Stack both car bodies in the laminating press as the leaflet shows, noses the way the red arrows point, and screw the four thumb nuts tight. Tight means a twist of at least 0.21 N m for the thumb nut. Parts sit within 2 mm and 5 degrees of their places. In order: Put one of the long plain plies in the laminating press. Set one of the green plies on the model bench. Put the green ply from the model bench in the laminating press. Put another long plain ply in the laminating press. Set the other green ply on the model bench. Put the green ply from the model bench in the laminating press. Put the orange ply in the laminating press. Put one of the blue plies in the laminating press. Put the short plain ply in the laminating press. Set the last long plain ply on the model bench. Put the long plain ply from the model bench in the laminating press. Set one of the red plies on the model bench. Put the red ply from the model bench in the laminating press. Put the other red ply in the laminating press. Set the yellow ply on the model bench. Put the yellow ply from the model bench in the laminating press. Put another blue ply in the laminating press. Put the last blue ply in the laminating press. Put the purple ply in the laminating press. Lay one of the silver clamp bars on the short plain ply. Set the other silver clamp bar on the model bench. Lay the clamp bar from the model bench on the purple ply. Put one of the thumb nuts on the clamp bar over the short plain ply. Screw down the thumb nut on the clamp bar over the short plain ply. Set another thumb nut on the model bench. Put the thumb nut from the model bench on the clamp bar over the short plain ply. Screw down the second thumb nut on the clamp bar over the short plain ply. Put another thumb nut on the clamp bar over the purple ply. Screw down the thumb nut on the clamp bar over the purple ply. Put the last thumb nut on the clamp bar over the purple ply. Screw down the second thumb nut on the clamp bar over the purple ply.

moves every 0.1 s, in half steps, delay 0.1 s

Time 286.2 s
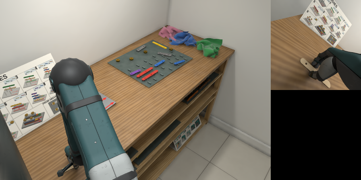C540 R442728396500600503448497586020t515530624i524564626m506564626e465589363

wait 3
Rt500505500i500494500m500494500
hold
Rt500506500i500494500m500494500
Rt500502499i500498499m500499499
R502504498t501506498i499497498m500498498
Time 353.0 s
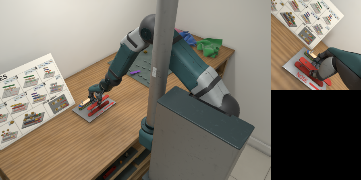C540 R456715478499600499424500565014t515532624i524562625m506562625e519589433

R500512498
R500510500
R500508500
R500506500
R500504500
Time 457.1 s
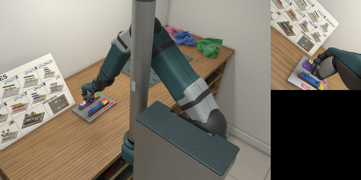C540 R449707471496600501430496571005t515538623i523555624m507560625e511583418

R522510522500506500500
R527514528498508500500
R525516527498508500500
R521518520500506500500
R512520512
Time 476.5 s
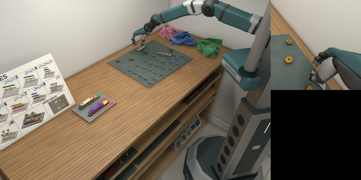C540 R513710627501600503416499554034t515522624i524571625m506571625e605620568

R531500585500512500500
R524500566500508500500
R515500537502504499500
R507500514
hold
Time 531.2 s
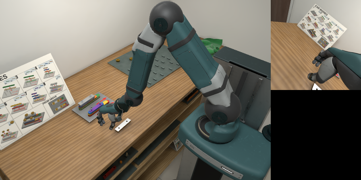C540 R474709435492599492417498556033t515523624i524571625m506571625e525573416

hold
hold
R509500516500502498500
R520500534502506498500
R531500552505510497500
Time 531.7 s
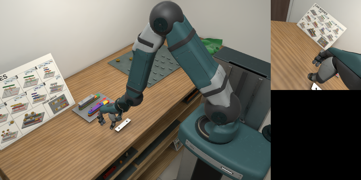C540 R476709438493599493418499557033t515523624i524571625m506571625e526573418

R540502564505510497500
R541502570505512495500
R541502570505512495500
R536500561503510494500
R531500546503508496500
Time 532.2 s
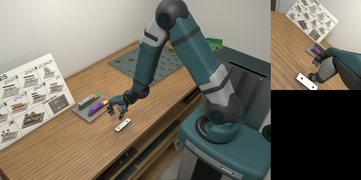C540 R486710454497600496424500565033t515523624i524571625m506571625e531573425

R518500527
hold
hold
hold
R509516497502498498500
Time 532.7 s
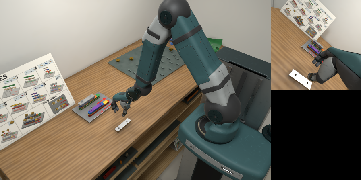C540 R488710457497600497425500567033t515523624i524571625m506571625e532573427

R513534494502496498500
R518550491503496496500
R520556491503494496500
R517552493
R509544495502498500500
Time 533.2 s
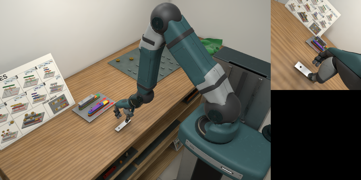C540 R492722455500600500423500564033t515523624i524571625m506571625e526581433

R504536499
R500530500
R500518500
hold
hold
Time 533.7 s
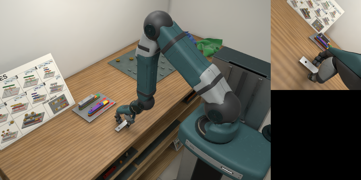C540 R493728455500600500423500563033t515523624i524571625m506571625e522587436

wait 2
Rt500505500i500495500m500495500
hold
Rt500505500i500495500m500495500
Rt500504500i500495500m500495500
Rt500504500i500495500m500495500
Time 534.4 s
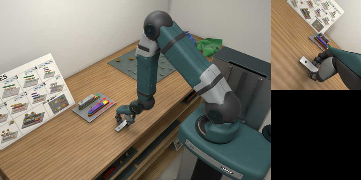C540 R493728455500600500423500563022t515528625i524565625m506565625e522587436

Rt500500499i500499500m500499500
Rt501512497i499495498m500496498
Rt502523492i498490496m499491495
Rt503531488i498486495m499486494
Rt503529488m499487494
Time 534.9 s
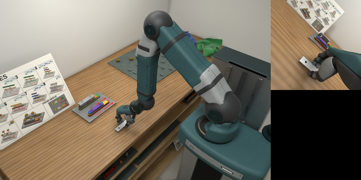C540 R493728455500600500423500563018t515530624i523563625m506564625e522587436

Ri498485495m499486494
hold
hold
R500490500
R500476500
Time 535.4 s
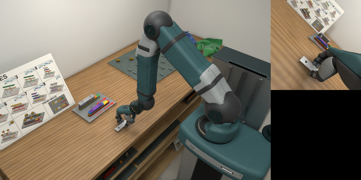C540 R493728455500600500423500563018t515531624i523564625m506564625e522587436

R500456500
R497438504
R481434517
R460440534
R438458550500500500500
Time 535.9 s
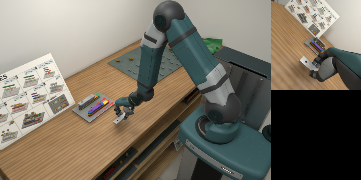C540 R489713459500600500423500563018t515531624i523564625m506564625e530575429

R425474560
R420484565502500502500
R420484565
R424484562
R429484557
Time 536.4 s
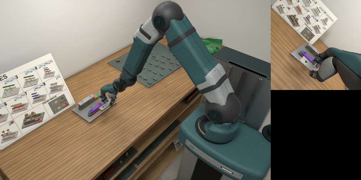C540 R469708475499600501423499564018t515531624i523564625m506564625e527579432

R441488549502502502500
R457490537t502528489m500486494
R476494520502500502500
hold
hold
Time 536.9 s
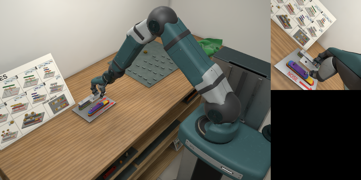C540 R459706484498600501423498564018t515531624i523564625m506564625e525583434

hold
hold
hold
R500498498
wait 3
B503500502
B510500507
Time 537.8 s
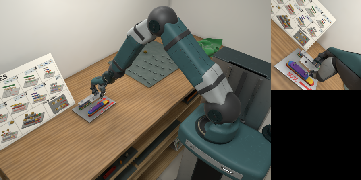C540 R460706483498600502423497564018t515531624i523564625m506564625e525583434

B516500511
R496500497 B513500510
hold
hold
hold
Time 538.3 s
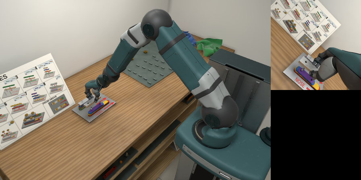C540 R454706476498600502421498562018t515531624i523564625m506564625e521583429

hold
hold
hold
hold
hold
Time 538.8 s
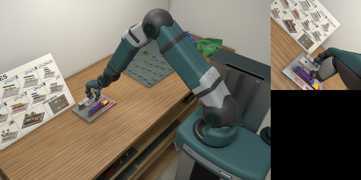C540 R454706477498600501422498562018t515531624i523564625m506564625e521583429

R500502500
R507510505500502500500
R512518511500504500500
R513522509
R507522505500502500500
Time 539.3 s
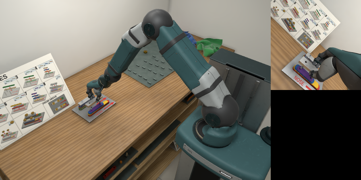C540 R456709478498600501423498563018t515531624i523564625m506564625e520585430

R504514503
hold
hold
hold
R500502500
R500504500498500498500
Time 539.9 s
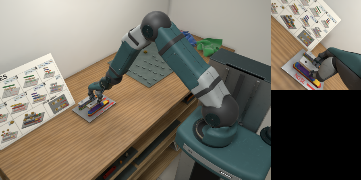C540 R456711478498600501423497564018t515531624i523564625m506564625e520586431

R500506500
R500506500500500500500
hold
R500502500
R500500498
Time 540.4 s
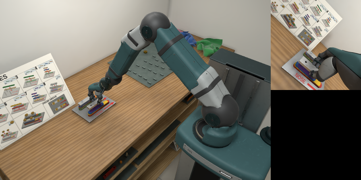C540 R456713478499600501423498564018t515531624i523564625m506564625e519587432

R502500498
R500500498
R500502500
hold
R500502500
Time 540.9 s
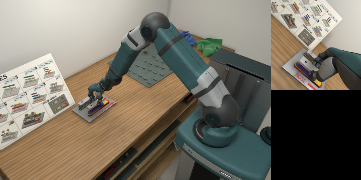C540 R456713478498600501423498564018t515531624i523564625m506564625e519587432

R500502500t501527489
hold
hold
hold
R500504500
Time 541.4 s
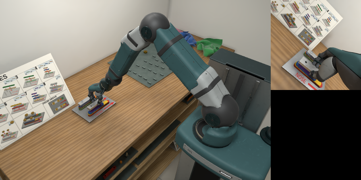C540 R456714478498600501423498564018t514531624i523563625m506564625e519588432

R498510498
R498512498
R500510500
R500508500
R500506500
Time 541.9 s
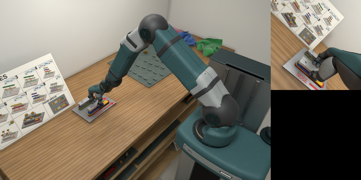C540 R456716478499600501423498564018t514531624i523563625m506564625e518589433

R500504500
R500502500
R500502500
Rt503527490
hold
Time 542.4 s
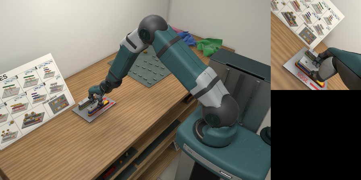C540 R456717478498600501423498564018t514531624i523563625m506564625e518590433

hold
R502502498
hold
hold
R502502500
hold
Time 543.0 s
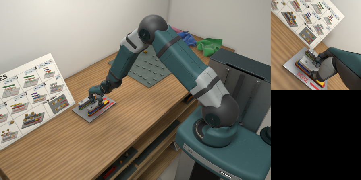C540 R456717478498600501423498564018t514531624i523563625m506564625e518590433

R500500502
R498500502
R496502499t504528489
R498502498
R499502496500500500500
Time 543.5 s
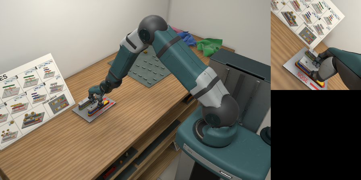C540 R456717478498600501423498564018t514530624i523563625m506564625e518590433

hold
R501502496
R500502498
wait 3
R500504498
hold
hold
R501502496
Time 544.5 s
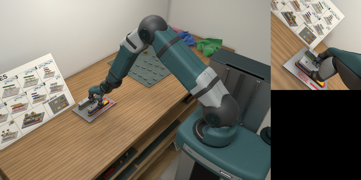C540 R456717478498600501423498564018t514530624i523563625m506564625e518590433

R501500494
R503500496
hold
R502502498
R502502500
R500502500
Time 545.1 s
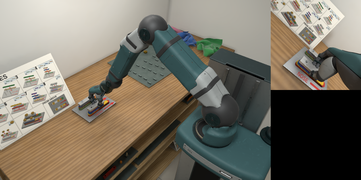C540 R457717478498600501423498564018t515531624i523563625m506564625e518590433

R498502500
R496502499
R496502497
R497502495
hold
R498502498
R500502498
R500504498
Rt506528489
hold
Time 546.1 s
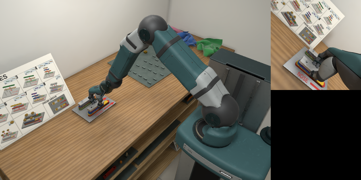C540 R456717478498600501423498564018t514530624i523563625m506564625e518590433

hold
R496502497
R497502495
hold
R499502494500500500500
R501502494
R503502496
R502502498
R502502500
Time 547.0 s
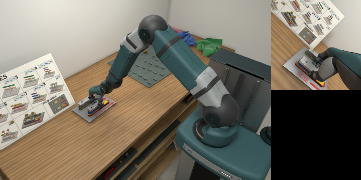C540 R457717478498600501423498564018t515531624i523563625m506564625e518590433

R500502500
R498502502
R496502499
R496502499
R498500498
R501500496
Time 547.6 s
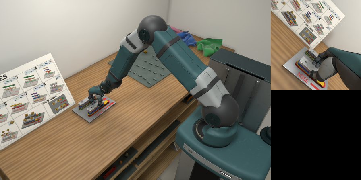C540 R456717478498600501423498564018t515530624i523563625m506563625e518590433

hold
R500502498
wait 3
R500502498
hold
R500502500
hold
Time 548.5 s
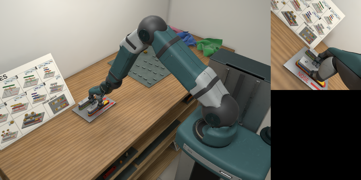C540 R456718478498600501423498564018t515530624i523563625m506563625e517591433

hold
R500500498
Rt502522493i499488496m499490496
Rt501507498i500496499m500496499
Rt500499500i500501500m500501500
Rt501497500i499503500m500503500
Rt501496500i499505500m500505500
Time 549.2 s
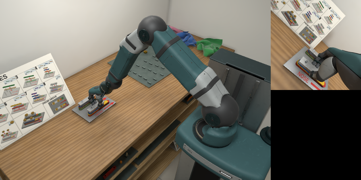C540 R456718478498600501423498564020t515529624i524564625m506564625e517591433

Rt500493500i500508500m500507500
R500500500t500495500i501505500m500505500
Ri501502500m500502500
hold
hold
R500496500
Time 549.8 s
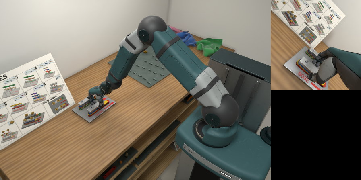C540 R456718478498600501423498564034t516522624i524571625m506571625e517591433

R500480500
R500462500
R500452500
R502456500
R500472500
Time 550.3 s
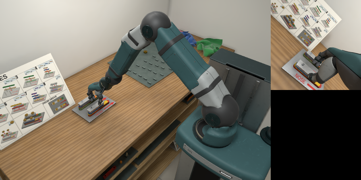C540 R456709478498600501423498564034t516522624i524571625m506571625e521585431

R500488500
hold
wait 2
Rt499497501i499505501m500496498
Rt499486502i497516502m499483487
Rt500475501i496527501m499474469
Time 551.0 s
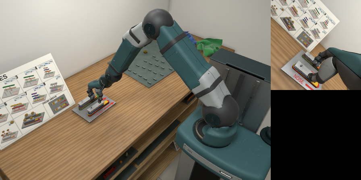C540 R456708478498600501423498564037t515520625i523575626m506568624e521584430

Rt501473498i495526497m500478460
Rt500480497i494517496m501491469
Rt500489497m501499481
Rm501500492
Rm500500496
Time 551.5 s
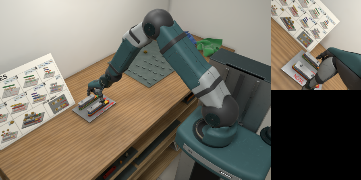C540 R456708478498600501423498564071t515489623i516605624m506544577e521584430

R496500497t500509501i500494501
R480500488500496500500t500516501i500489501
R458502475500490500500t500515501i500487501
R435502460500486498500t500513500i500487500
R416502451500484500500t500513500i500487500
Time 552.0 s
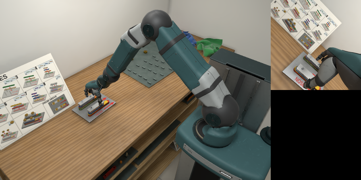C540 R451708475499600501420498560049t515504624i515592625m506544575e518586428

R405500444500482500500t500514500i500487500
R402502440500482500500t500511500i500488500
R400502439500482500500i500493500m500500499
R400502439500482500500t500501500
R400502439500484500500i500498500
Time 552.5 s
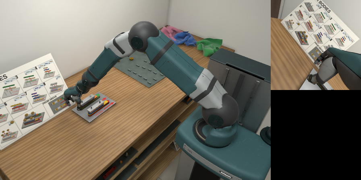C540 R426709461500600500411499547025t515520624i515575625m506544574e507595421

R402502438500484500500t501511498i501486498m500500498
R406500440500486500500t500501500i500499500m500500501
R409500443500486500500t501511498i501491498m500500499
R424500452500490502500t499496501i499506501m500500501
R444502464500492502500
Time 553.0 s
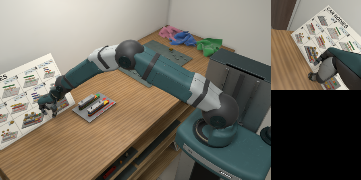C540 R403709448501600500406501535016t516525624i516568625m506544574e499606416

R471500480
R489500492t500497500
R498498498
hold
hold
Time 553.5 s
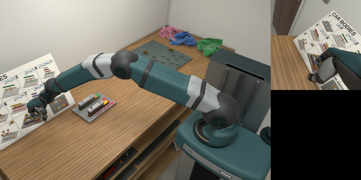C540 R395709444500600500405500532023t515521624i515573626m506544574e496612414

B494500500
B483500499
B470500497
B460500495
B450500494
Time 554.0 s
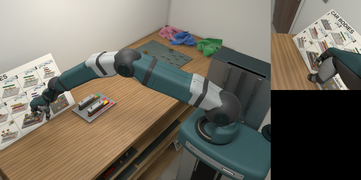C540 R401709450500600500405500532023t515520624i515573626m506544574e503612422

B442501493
B436501493
B433501495
B432500496
B433501495
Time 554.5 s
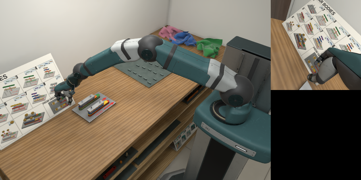C540 R420709475500600500406500534023t515520624i515573626m506544574e520612443

B438501495
B444500496
B452500498
B461500497
B472500497
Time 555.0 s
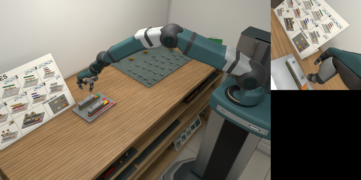C540 R442709501500600500406500535023t515520624i515573626m506544574e541612468

B485500499
B496500497
B500500488
B501500474
R501500506 B500500459
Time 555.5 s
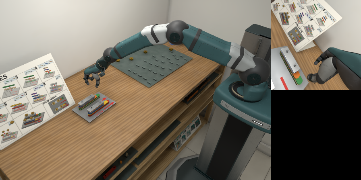C540 R448709510500600500407500537023t515520624i515573626m506544574e547612475

R502500504 B500500447
B500500438
R502500500 B500500430
B500500425
R500498502 B500500423
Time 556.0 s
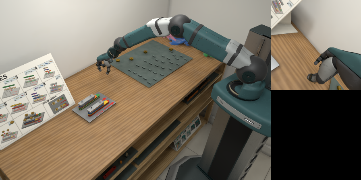C540 R465709551500600500418500557023t515520624i515573626m506544574e554612496

B500500424
R500500500500500500500 B500500428
B500500434
B500500444
R499500498 B500500455
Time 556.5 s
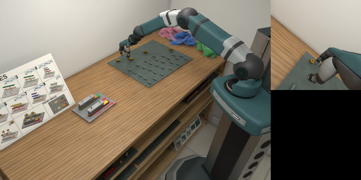C540 R492709588500600500434500575023t515520624i515573626m506544574e565612512

B500500469
R499500498 B500500483
R498498496
hold
R500500500
